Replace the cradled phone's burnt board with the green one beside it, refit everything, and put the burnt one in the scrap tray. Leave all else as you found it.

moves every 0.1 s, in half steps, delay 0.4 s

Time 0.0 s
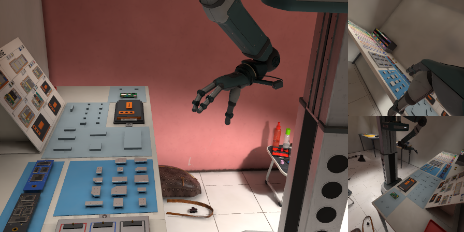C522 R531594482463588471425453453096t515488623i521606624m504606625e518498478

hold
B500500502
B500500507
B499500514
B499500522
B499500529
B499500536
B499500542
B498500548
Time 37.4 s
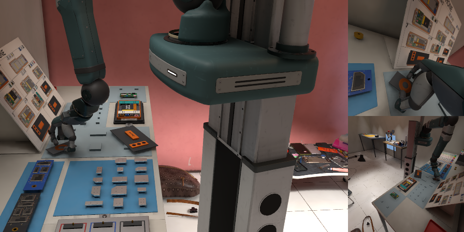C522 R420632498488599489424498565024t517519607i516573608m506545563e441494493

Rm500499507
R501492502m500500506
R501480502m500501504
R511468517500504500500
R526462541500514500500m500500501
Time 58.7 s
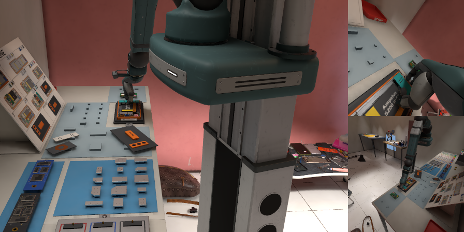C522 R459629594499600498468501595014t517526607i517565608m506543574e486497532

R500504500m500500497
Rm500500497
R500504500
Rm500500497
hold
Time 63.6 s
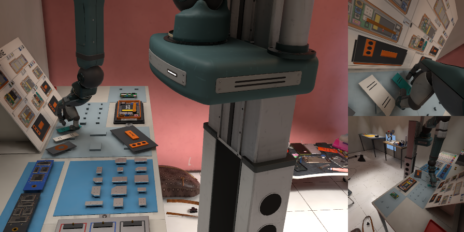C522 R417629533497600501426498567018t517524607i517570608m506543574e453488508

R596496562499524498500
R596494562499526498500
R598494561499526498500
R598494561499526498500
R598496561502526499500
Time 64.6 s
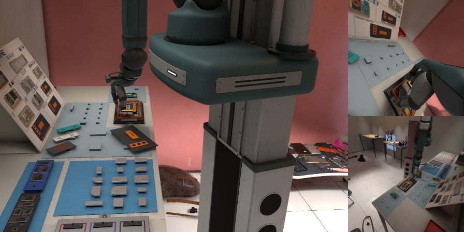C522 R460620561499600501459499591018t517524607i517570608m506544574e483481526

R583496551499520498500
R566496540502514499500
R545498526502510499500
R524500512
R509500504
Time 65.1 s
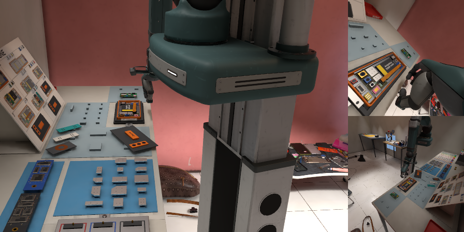C522 R484619576500600500480500598018t517524607i517570608m506544574e499480531

hold
hold
hold
B497500503
B492500510
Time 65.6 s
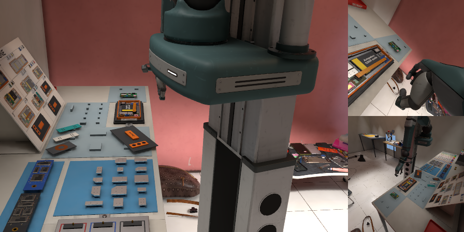C522 R492619581500600500486500599018t517524607i517570608m506544574e503481532

B486500518
B481500525
R500500500 B475499532
B469499539
R500500500 B464499545
B460498550
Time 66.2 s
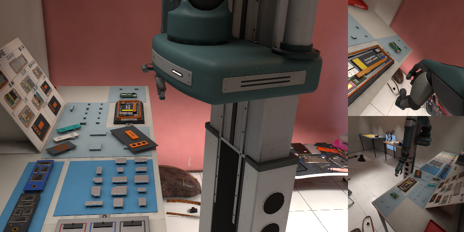C522 R491619581500600500483500599018t517524607i517570608m506544574e504481532

R499500498 B455498558
B451497562
B447497567
B443496571
R498500501 B440496574
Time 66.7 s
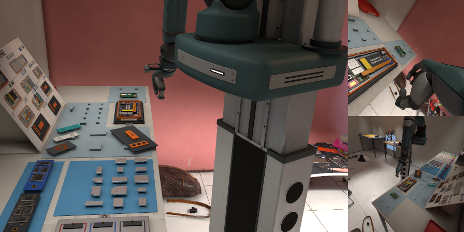C522 R488619582500600500467500594018t517524607i517570608m506544574e509481536

B437495578
B435495581
B433495583
B433494584
B432494585
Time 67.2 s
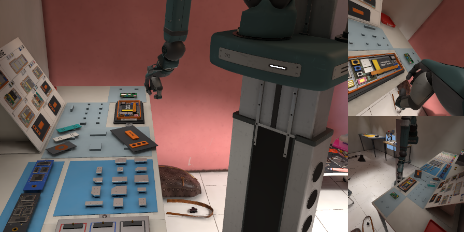C522 R483619582500600500443500582018t517524607i517570608m506544574e516481543

B432494585
B431494584
B432494584
B433494582
B435495580
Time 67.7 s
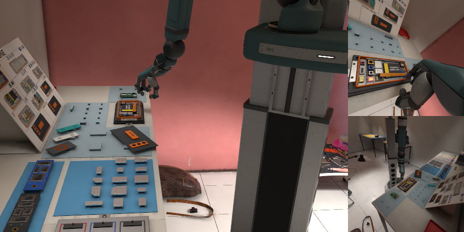C522 R478619580500600500421500561018t517524607i517570608m506544574e520481554

B438495577
B440495574
B443495571
B446496565
B450496561
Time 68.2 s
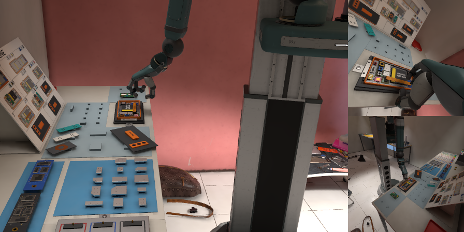C522 R473619578500600500406500534018t517524607i517570608m506544574e522481565

B455497555
R500500500 B460497549
B464497542
B469498536
B474498526
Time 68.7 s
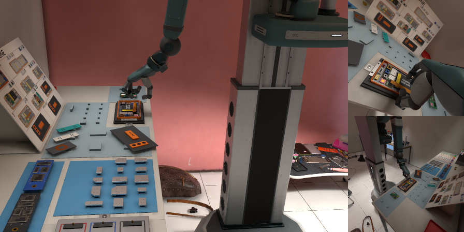C522 R470619574500600500400500509018t517524607i517570608m506544574e521481574

B480499520
B486499514
R501500502 B492499508
R500500500
hold
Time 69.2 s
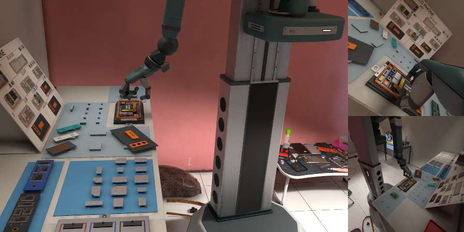C522 R469619571500600500400500494018t517524607i517570608m506544574e519481579

hold
hold
hold
hold
hold
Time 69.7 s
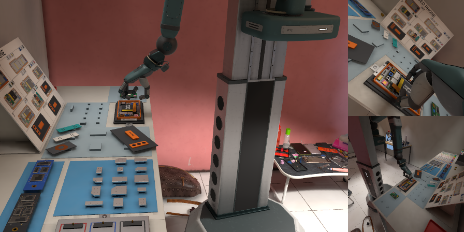C522 R468619573500600500400500492018t517524607i517570608m506544574e518481580

hold
hold
B500500500
hold
hold
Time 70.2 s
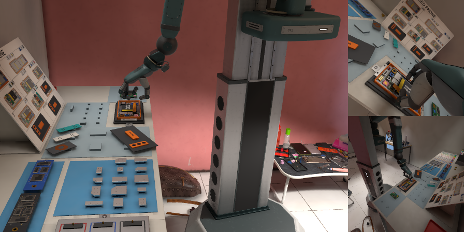C522 R468619572500600500400500492018t517524607i517570608m506544574e518481580

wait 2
R499512503498504496500t500505500i500495500
R497524504496506493500
R497532504498506492500i500495500
R497530504499504494500i500495500
R498520501498502496500t500501500
Rt500502500
Rt500503500
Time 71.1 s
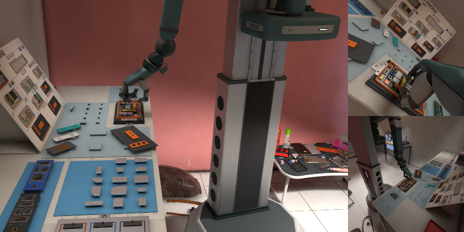C522 R468623572504600498400504495011t517528607i517565608m506544574e517484580

Rt501502498i501497498m500500499
R501500502500500500500t500501500i500500499m499500500
Rm499500500
Rm500500501
hold
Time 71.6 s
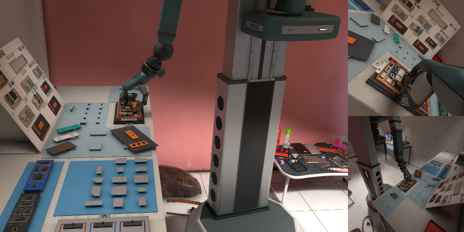C522 R468625572505600498400505496005t518532606i518561607m506543574e516486580

hold
R499504498500498500500
R496510497503494501500
R496516497504494500500
R497520499503494501500
R500518500
R500512500
R500506500500500500500
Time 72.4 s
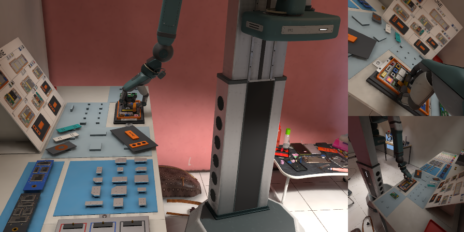C522 R467627572505600500400505493006t517532607i518562607m506543575e516488580

hold
Rt501500500
hold
Rt501505501i501496501
Rt500504501
Ri500495500
Ri500495500
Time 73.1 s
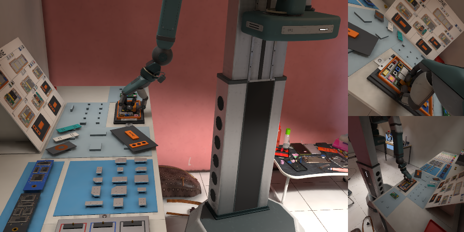C522 R467630572505600501400505492005t517533606i518562607m506543575e515491580

Rt500497501i500495500
Rt500498499i500499499m500500499
Rt500500499i500499498m500500497
hold
Rt500503499i500497499m500500497
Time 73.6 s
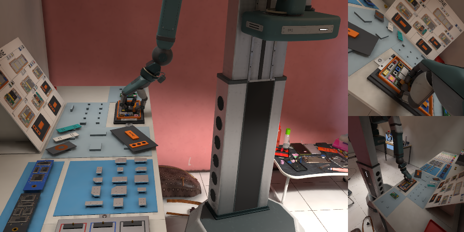C522 R467630572505600501400505492000t518536607i518556609m506543575e515491580

Rm500500497
Rm500500497
Rm500500497
R500500500m500500497
R500496500
